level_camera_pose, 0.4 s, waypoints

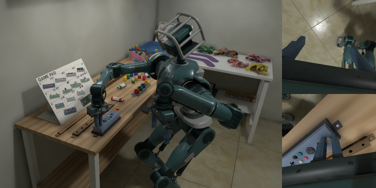R -200 776 1175, 0 100 0, -76 0 -66, 13. L 107 601 864, 0 100 0, -37 0 93, 110. Base. Camera 838, 2 44 90, 100 -5 0
R450694544500600500424500434013 L527650466500600500463500593110 B500500500

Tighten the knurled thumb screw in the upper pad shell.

R450694544500600500402500517000
